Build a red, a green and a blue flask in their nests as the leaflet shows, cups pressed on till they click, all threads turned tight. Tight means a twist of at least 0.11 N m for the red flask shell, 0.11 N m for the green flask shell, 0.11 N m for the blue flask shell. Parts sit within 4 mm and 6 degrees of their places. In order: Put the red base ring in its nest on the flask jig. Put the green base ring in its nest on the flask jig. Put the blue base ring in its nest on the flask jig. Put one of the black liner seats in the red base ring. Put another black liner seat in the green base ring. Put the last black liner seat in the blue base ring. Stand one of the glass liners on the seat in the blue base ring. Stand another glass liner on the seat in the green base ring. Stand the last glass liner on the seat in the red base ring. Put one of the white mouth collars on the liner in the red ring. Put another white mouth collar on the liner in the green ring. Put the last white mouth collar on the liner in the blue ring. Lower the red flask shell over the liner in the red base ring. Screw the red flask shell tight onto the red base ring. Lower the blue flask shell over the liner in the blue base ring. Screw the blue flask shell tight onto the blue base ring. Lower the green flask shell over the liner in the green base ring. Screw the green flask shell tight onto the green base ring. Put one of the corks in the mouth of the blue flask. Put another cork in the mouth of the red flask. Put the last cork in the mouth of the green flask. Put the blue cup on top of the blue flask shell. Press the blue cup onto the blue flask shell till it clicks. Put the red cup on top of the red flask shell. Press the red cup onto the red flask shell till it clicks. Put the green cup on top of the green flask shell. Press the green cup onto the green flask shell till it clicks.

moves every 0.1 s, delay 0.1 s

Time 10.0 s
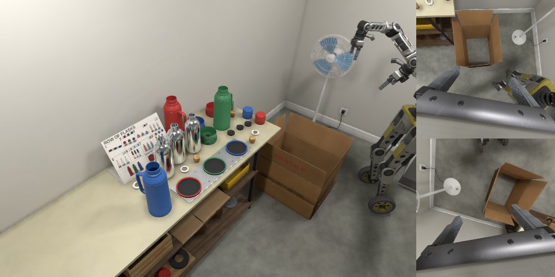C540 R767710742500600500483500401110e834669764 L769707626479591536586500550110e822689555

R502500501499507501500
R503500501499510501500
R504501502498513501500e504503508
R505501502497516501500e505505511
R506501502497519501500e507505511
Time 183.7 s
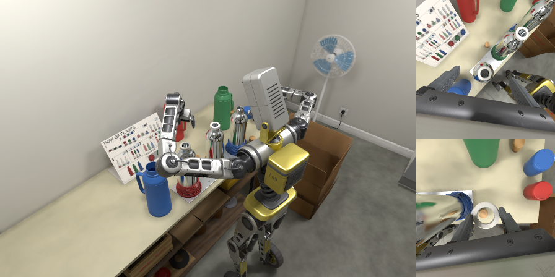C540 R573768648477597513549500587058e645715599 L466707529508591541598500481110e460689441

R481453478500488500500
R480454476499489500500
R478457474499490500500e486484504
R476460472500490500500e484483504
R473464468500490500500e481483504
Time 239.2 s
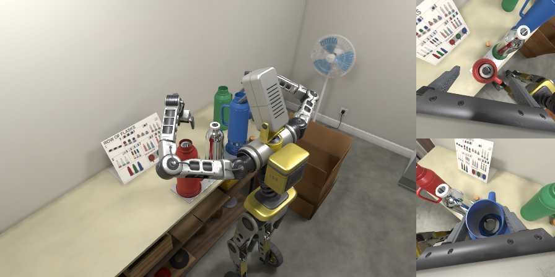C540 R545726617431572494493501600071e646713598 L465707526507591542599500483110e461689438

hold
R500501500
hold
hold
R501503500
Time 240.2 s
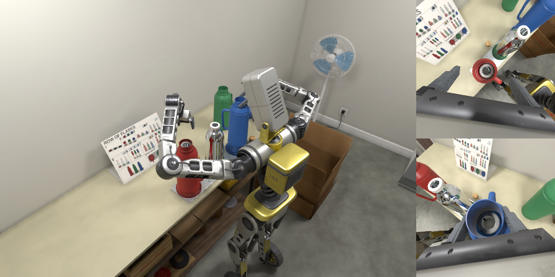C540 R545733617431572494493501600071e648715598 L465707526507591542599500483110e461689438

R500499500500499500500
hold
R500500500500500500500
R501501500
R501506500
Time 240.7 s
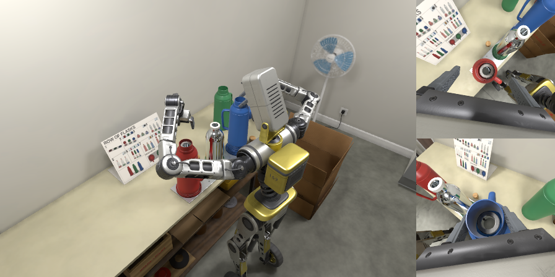C540 R545733617431572494492501600071e648715598 L465707526507591542599500483110e461689438

R500511500
R500515500
R500515500
R500514499
R501513499
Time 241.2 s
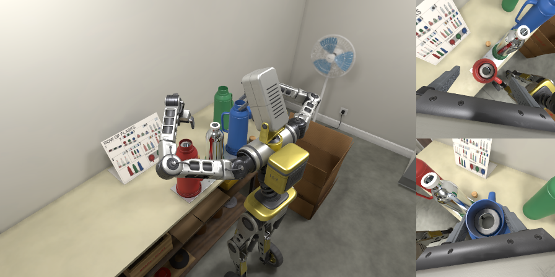C540 R545740617431572494493501600071e649716597 L465707526507591542599500483110e461689438

R501508500
hold
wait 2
R500502500500500499527
hold
hold
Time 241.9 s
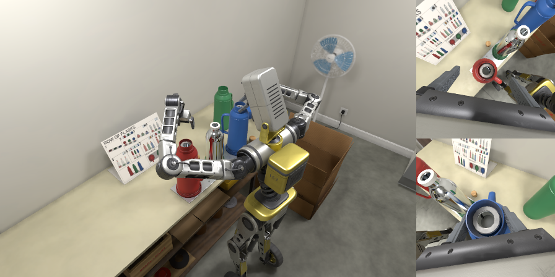C540 R546742617431572494493501600080e650717596 L465707526507591542599500483110e461689438

hold
R500500500500500498500
R500500500501500494500
R499500500501500490500
R499499500502500485500
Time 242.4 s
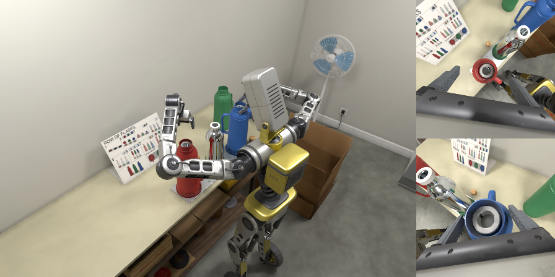C540 R546742617434575495493501600098e649716597 L465707526507591542599500483110e461689438

R500499500502500482500
R501498500502500482500e472487511
R501499500502500482500
R502500500502500482500
R503502500501500481500
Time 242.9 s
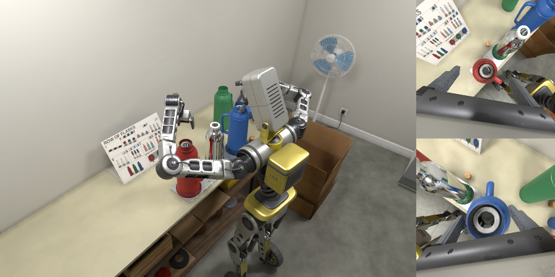C540 R546742617460592497493500600098e635711603 L465707526507591542599500483110e461689438

R504502500502500481500
R505502500502500483500
R505502500501500484500
R503501500501500487500
R502501500501500491500
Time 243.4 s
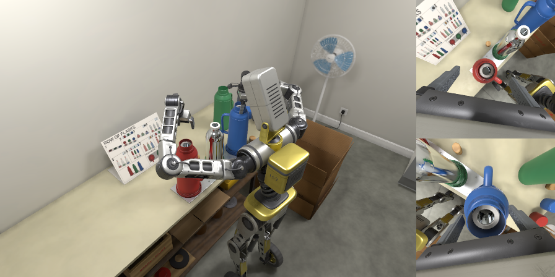C540 R548743617492600499493500600098e621707606 L465707526507591542599500483110e461689438

R501501500501493495500
R501500500500480498500
R500500500500467500500
R500500500500458500500
R500500500500454500500
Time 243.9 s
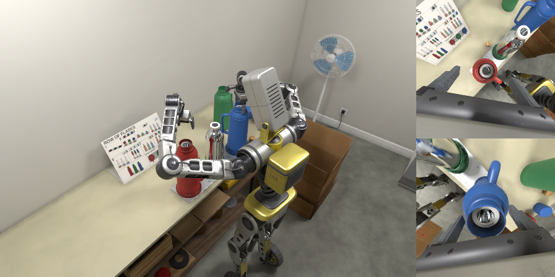C540 R548743617501600500466500594098e617706606 L465707526507591542599500483110e461689438

R500500500499452500500
R500501500499451500500e500499500
R500500500500451500500
R500499500500455500500
R500500500500462500500
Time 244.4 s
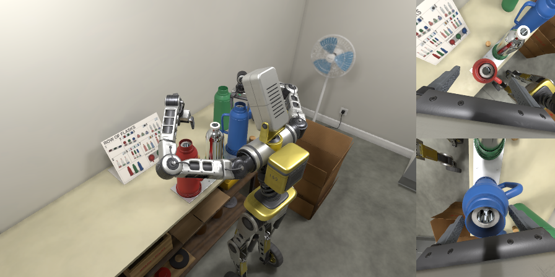C540 R549743617501600500405500532098e617707607 L465707526507591542599500483110e461689438

R499501500500474500500
R500500500500488500500
hold
hold
hold
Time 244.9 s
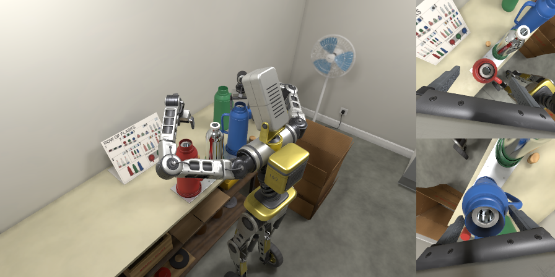C540 R548743617500600500400500493098e617707607 L465707526507591542599500483110e461689438

R501499501
R501499501499500500460
R501499500499500500460
R500500500500500500460
R500500500500500500460
R500500500500503500490
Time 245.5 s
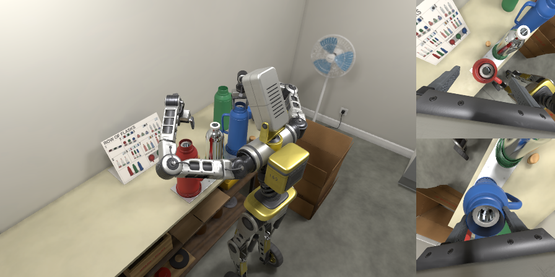C540 R549743618500600500400500493072e617707607 L465707526507591542599500483110e461689438

R500500500500515500490
R500500500500529500490
R500500500500542500500
R500500500500550500500
R500501500500553500500e502495499
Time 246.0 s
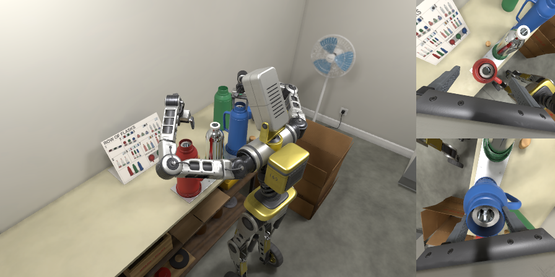C540 R549743618500600499405500532071e617707607 L465707526507591542599500483110e461689438

R500501500500554500500
R500501500500554499500
R500501500500554499500
R500501500500554499500
R501501500500554499500
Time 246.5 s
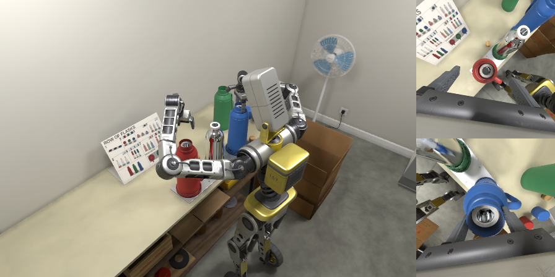C540 R549743618500600499467501594071e618706606 L465707526507591542599500483110e461689438

R500501500500554499500
R500501500500554499500
R500501500500554499500e501494499
R500501500500554499500
R500501500500554499500
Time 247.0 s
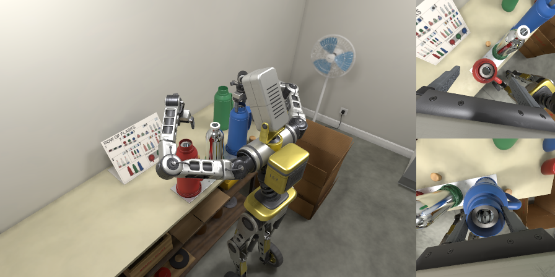C540 R549743618500600500570500571071e618705606 L465707526507591542599500483110e461689438

R500501500500554499500
R500501500500554499500
R500501500500554499500
R500501500499554499500
R500501500499554499500
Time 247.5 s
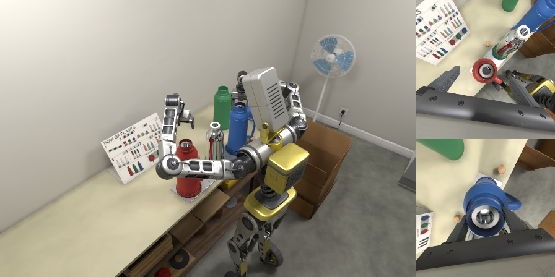C540 R549743618500600500597500478071e619704606 L465707526507591542599500483110e461689438

R500501500499553499500
R500501500499552499500e500495499
R500501500499546499500
R500501500499537499500
R500501500499522500500
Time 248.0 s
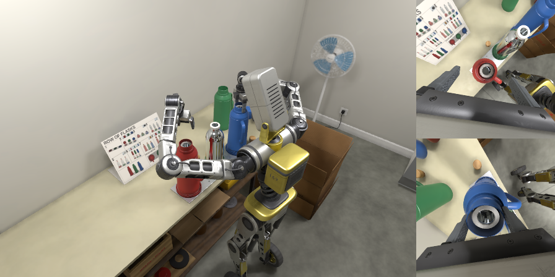C540 R549744618500600500538500407071e619702606 L465707526507591542599500483110e461689438

R501501500499508500519
hold
R500500500
hold
R500500500500497500500
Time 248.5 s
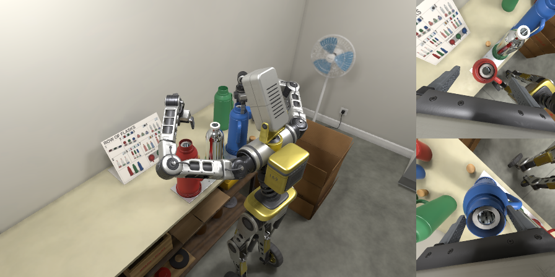C540 R549744618500600500519500402090e619702606 L465707526507591542599500483110e461689438

R500500500500485500500
R500500500500471500500
R500500500500459500500
R500500500500451500500
R500500500500448500500
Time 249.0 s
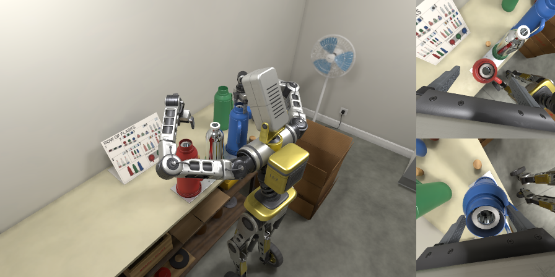C540 R549744618500600499555499416090e619703606 L465707526507591542599500483110e461689438

R500500500500448500500
R500500500500448500500e500500500
R500500500500447500500
R500500500500447501500
R500500500500447500500
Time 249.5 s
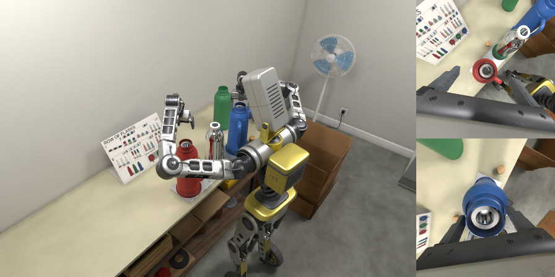C540 R549744618501600500599499488090e618704606 L465707526507591542599500483110e461689438

R500500500500448500500
R499500500500448500500
R500500500500447500500
R500500500499447500500e500499500
R500500500499447500500
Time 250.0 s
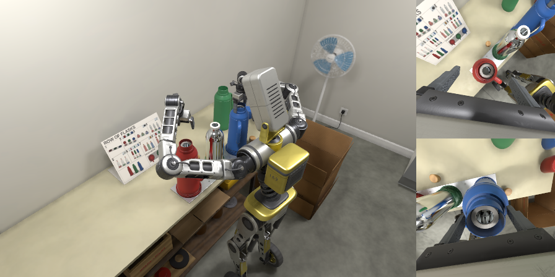C540 R549744618501600500557500582090e618706606 L465707526507591542599500483110e461689438

R500500500500448501500
R500501500500448501500
R500500500500447500500
R500500500500447500500
R500500500500447500500
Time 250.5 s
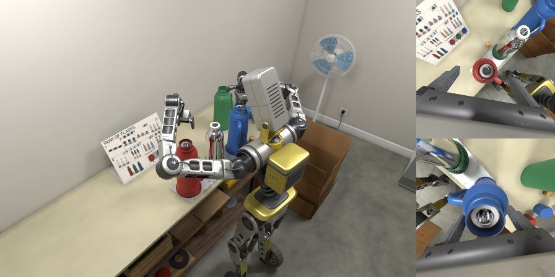C540 R549744618500600500463500593090e618707607 L465707526507591542599500483110e461689438

R500500500500448500500
R500500500500448500500e499500500
R500500500500447500500
R500500500500447500500
R500500500499447500500
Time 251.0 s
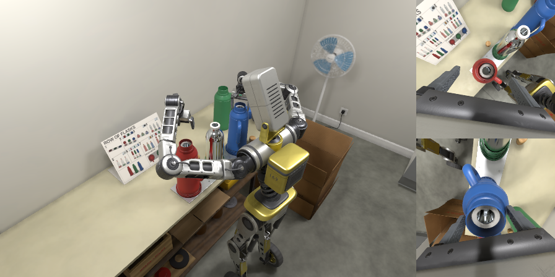C540 R549744618500600500402500521090e618707607 L465707526507591542599500483110e461689438

R500500500499449500500
R500500500500455500500e499498500
R500500500500464500500
R500500500500479500500
R500500500
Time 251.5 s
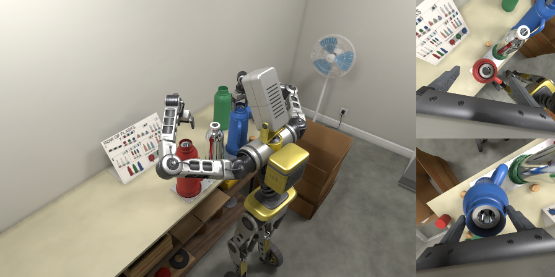C540 R549744618500600500421500439090e617708607 L465707526507591542599500483110e461689438

hold
hold
R500500500500500500460
R500500500500500500460
R500500500500500500460
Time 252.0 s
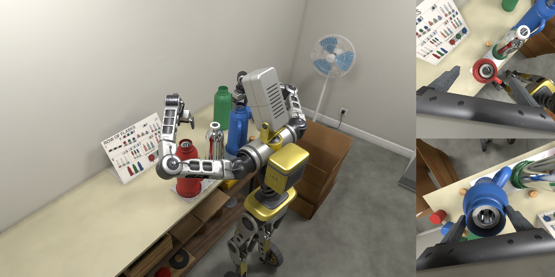C540 R549744618500600500425500434074e617708607 L465707526507591542599500483110e461689438

R500500500500500500490
R500500500500508500490
R500500500500522500490
R500500500501535500500
R500501500501545500500
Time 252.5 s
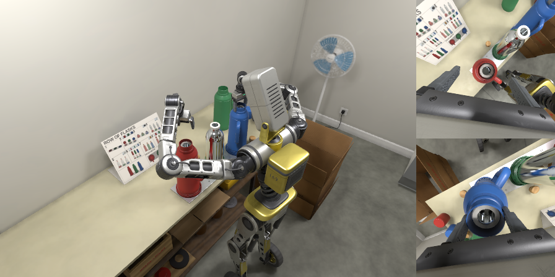C540 R549744618500600500416500446071e617708607 L465707526507591542599500483110e461689438

R500501501501551500500
R500501500500552500500
R500501500500552500500e503495499
R500501500500552500500
R500501500500553500500
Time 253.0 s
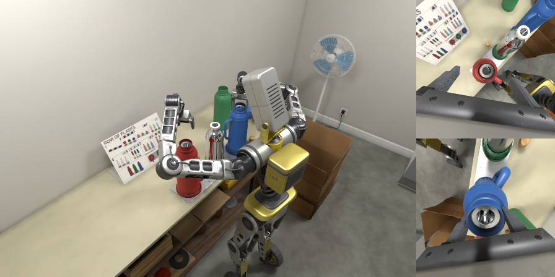C540 R549744618500600500406500534071e618707607 L465707526507591542599500483110e461689438

R500501500500553500500
R500501500500552500500
R500501500500552500500
R500501500500552500500
R500501500500552500500
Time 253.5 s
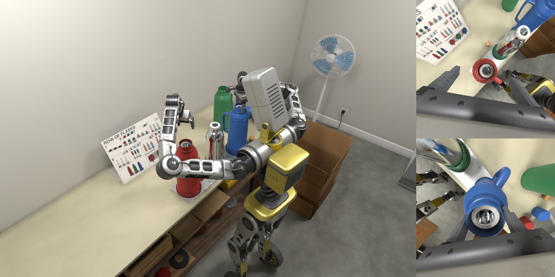C540 R549744618500600500477500597071e618706606 L465707526507591542599500483110e461689438

R500501500500553500500
R500501500500553500500
R500501500500552500500e501494499
R500501500500552500500
R500501500500552500500
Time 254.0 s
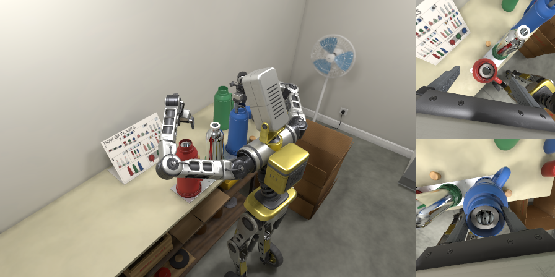C540 R549744618500600500568500573071e618705606 L465707526507591542599500483110e461689438

R500501500500552500500
R500501500500553500500
R500501500500553500500
R500501500500552500500
R500501500500552500500
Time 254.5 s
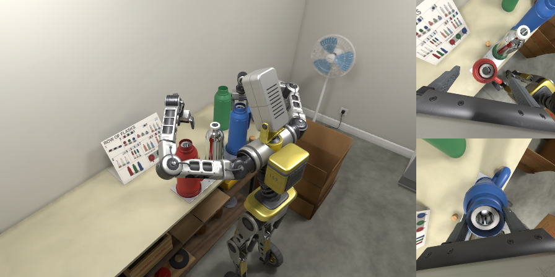C540 R549745618500600500599500484071e619704606 L465707526507591542599500483110e461689438

R500501500500552500500
R500501500500552500500e502495499
R500501500500549500500
R500501500500542500500
R500500501500530500500
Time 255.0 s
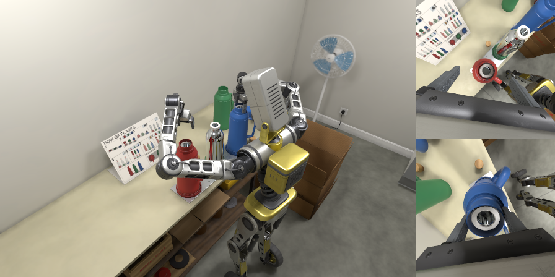C540 R549745617500600500544500410071e619703606 L465707526507591542599500483110e461689438

R500500501500514500500
R500500500500504500519
hold
hold
hold
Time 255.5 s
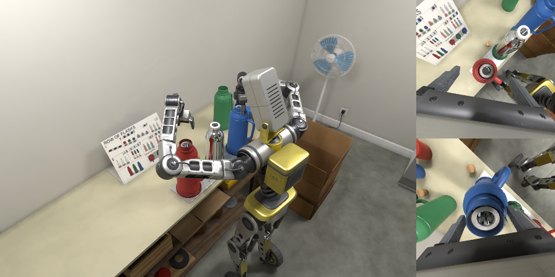C540 R549745618500600500519500402090e619703606 L465707526507591542599500483110e461689438

R500500500500492500500
R500500500500478500500
R500500500500464500500
R500500500500453500500
R500500500500448500500
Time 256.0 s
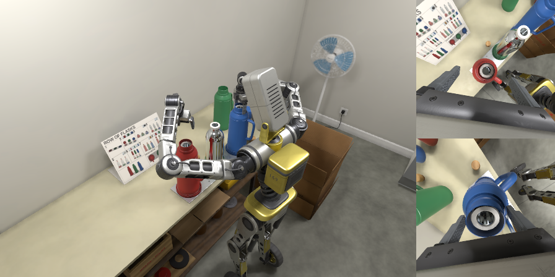C540 R549745618500600500547500412090e619703606 L465707526507591542599500483110e461689438

R500500500500446500500
R500501500500446500500
R500500500500446500500e501500500
R500500500500450500500
R500500500500457500500
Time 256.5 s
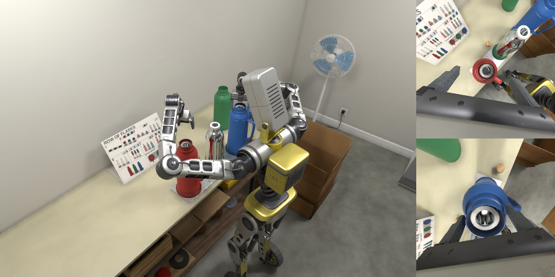C540 R549745618500600500600500491090e619705606 L465707526507591542599500483110e461689438

R500500501500471500500
R500500501500487500500
R500500500
R500500499500500500500
hold
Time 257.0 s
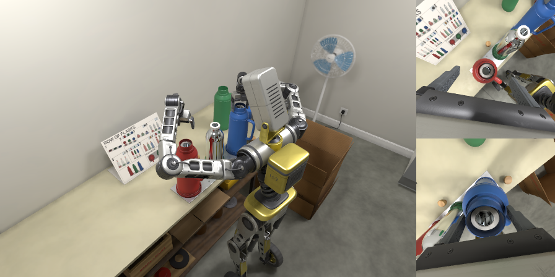C540 R549745618500600500594500535090e618705606 L465707526507591542599500483110e461689438

R500493500
R500481500
R498472504502499501500
R494469511504498502500e493483497
R489474525508497503512e490482497
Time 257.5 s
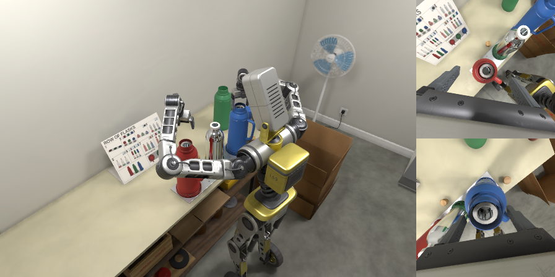C540 R549738618499600501593500536090e617703606 L465707526507591542599500483110e461689438

R482484541512497505500e486488498
R477492552514496506500
R476497555515495507500
R477500555516494507500
R478502555516494507500
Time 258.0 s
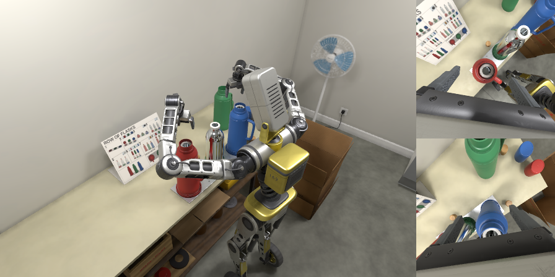C540 R539729640490597521591500542102e610697605 L465707526507591542599500483110e461689438

R479502556515495508500
R480504557515495509500
R481505557515494509500
R483506556515494509500
R485508553514494509500
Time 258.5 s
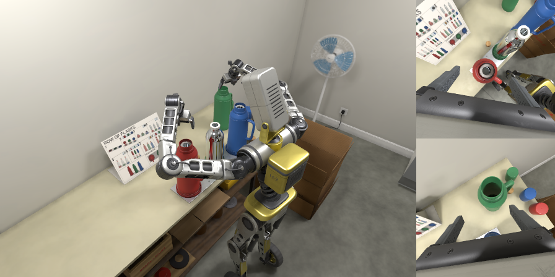C540 R528731670473586544586500552102e600701605 L465707526507591542599500483110e461689438

R488512548513494509500
R492516535510496507500
R497518517
R499514504
R500507501
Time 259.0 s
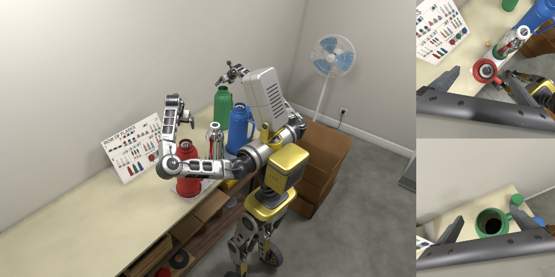C540 R523737690460573556581500558102e590708604 L465707526507591542599500483110e461689438

hold
hold
hold
R501509500501500500500
R501518500
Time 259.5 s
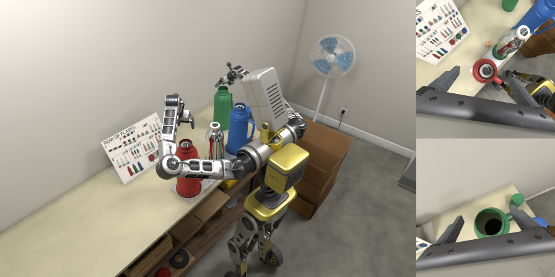C540 R523739690459572556581500558102e591709604 L465707526507591542599500483110e461689438

R501525501
R500527501
R501522500
R501515500
R500508500
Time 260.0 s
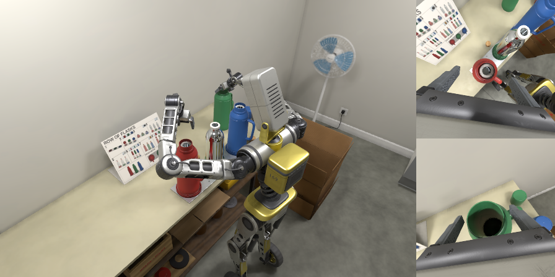C540 R524751691460572557581500558102e593715605 L465707526507591542599500483110e461689438

hold
hold
R500499500500499500460
R500499500500499500460
R500500500500500500460
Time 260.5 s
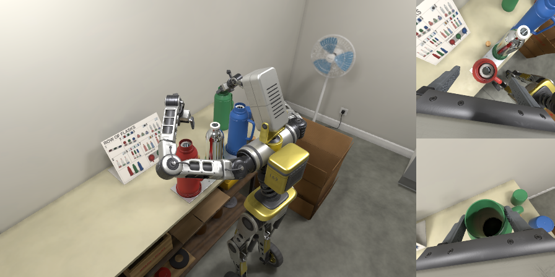C540 R524753691459572556581500559073e593716605 L465707526507591542599500483110e461689438

R500500500500501500490
R500500500500500500490
R500500500500500500490
R500500500500500500490
hold
hold
